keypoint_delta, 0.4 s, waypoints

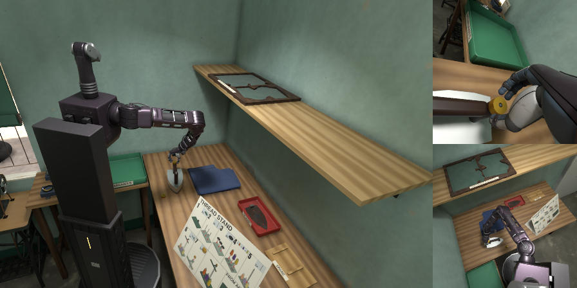R -198 909 1263, -1 100 1, -95 -1 31, 32, tips 13 17 104, 20 61 105, 5 61 105, -8 34 54, -18 33 49. Base. Camera 1048, 4 51 86, 100 -8 0

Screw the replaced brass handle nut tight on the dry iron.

R501500499490501540511501454t500500500i500500500m500500500r500500500l500500502 B500500500
